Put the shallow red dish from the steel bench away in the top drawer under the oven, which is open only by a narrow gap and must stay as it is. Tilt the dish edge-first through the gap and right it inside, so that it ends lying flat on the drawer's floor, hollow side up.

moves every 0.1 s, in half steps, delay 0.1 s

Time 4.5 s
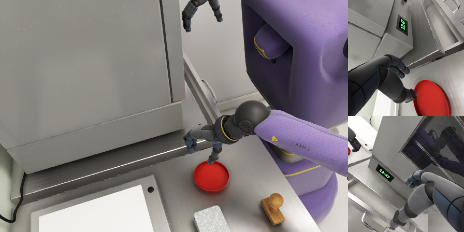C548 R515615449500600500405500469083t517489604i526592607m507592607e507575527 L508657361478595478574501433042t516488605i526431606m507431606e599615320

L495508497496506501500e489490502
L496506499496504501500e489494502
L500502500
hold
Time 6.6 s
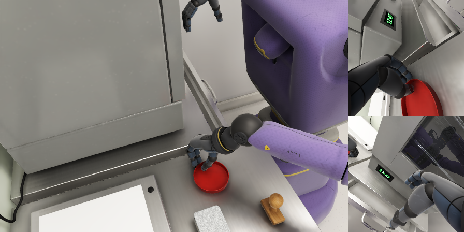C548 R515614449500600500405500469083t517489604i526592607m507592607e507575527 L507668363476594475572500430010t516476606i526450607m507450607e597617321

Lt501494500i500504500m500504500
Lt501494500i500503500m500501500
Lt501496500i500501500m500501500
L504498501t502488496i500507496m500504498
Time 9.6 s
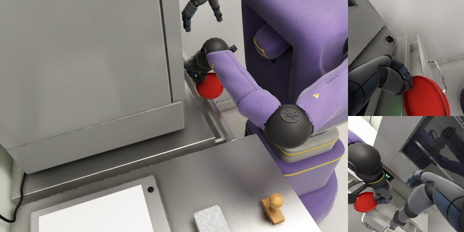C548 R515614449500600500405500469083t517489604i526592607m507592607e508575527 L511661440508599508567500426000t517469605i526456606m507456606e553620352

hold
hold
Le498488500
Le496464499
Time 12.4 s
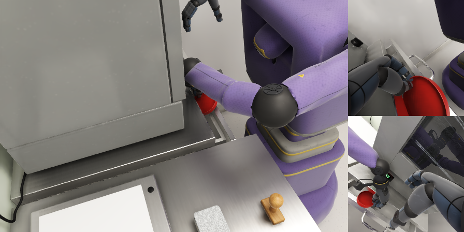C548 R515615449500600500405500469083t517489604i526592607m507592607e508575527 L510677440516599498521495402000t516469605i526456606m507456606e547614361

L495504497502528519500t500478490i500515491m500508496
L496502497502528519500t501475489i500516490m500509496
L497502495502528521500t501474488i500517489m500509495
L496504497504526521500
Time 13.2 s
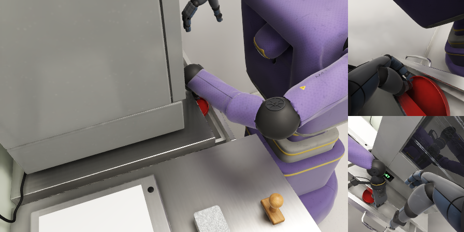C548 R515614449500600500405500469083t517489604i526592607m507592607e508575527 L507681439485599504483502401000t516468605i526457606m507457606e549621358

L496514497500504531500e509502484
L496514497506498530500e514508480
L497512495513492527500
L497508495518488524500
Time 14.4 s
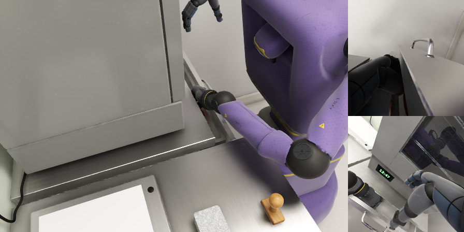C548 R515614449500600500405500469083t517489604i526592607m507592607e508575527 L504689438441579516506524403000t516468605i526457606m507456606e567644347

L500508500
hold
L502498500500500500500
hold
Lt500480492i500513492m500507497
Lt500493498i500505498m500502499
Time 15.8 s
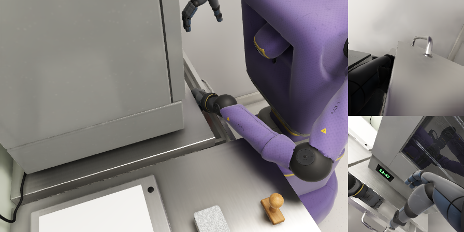C548 R515615449500600500405500469083t517489604i526592607m507592607e508575527 L504691437441579516511527404020t516479606i526443606m507443606e571649348

L504496501
L510486500
L519474496
L534456492
L545442491500498498500
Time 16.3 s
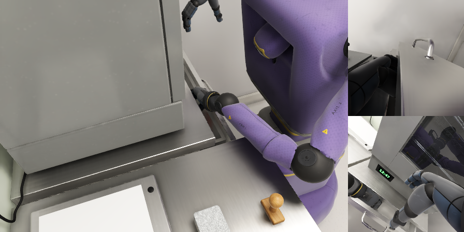C548 R515615449500600500405500469083t517489604i526592607m507592607e508575527 L505688437441579516511527404019t517477606i526443606m507443606e572649347

L542438492501494494500
L534444494500488488500
L524450501502482482500
L518452504502478478500
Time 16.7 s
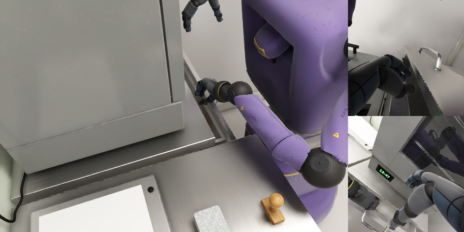C548 R515614449500600500405500469083t517489604i526592607m507592607e508575527 L513676435444582514516527405019t517477606i526443606m507443606e575647342

L515452505503478476500
L513452507503478476500
L511452506503478476500
L511452508502480478500
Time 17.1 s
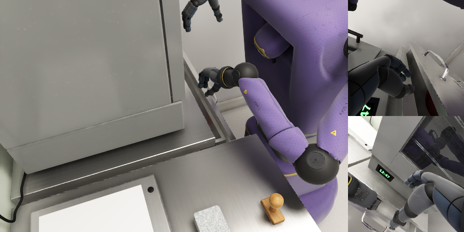C548 R515615449500600500405500469083t517489604i526592607m507592607e507575527 L517667435457590507536524410019t517477606i526443606m507443606e571645345

L509456508502480480500
L507460507504482480500
L505464507504484482500
L505470505501488486500
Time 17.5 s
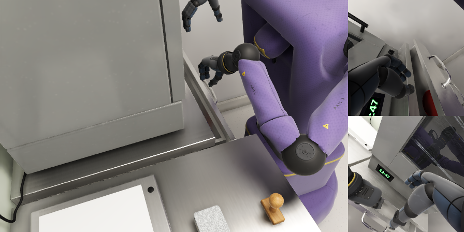C548 R515615449500600500405500469083t517489604i526592607m507592607e508575527 L519658437471596503552518417019t517477606i526443606m507443606e564641348

L503482505500492492500
hold
L502498500
hold
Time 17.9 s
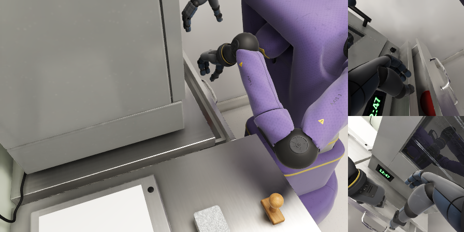C548 R515615449500600500405500469083t517489604i526592607m507592607e508575527 L519654438478598502559514420019t517477606i526443606m507443606e561639351

hold
hold
hold
hold
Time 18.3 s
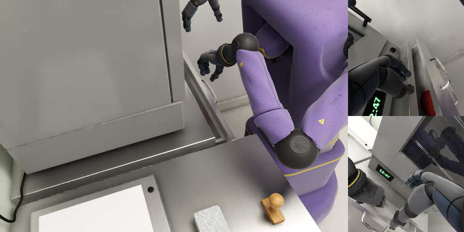C548 R515614449500600500405500469083t517489604i526592607m507592607e508575527 L519654437478598502558515420019t517477606i526443606m507443606e561639351

hold
hold
hold
hold
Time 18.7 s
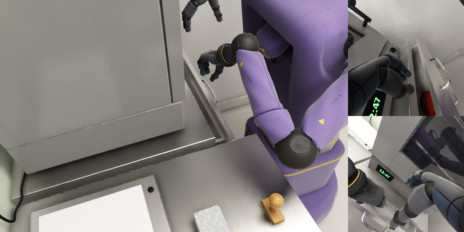C548 R515614449500600500405500469083t517489604i526592607m507592607e508575527 L519654437478598502558515420019t517477606i526443606m507443606e561639351

done
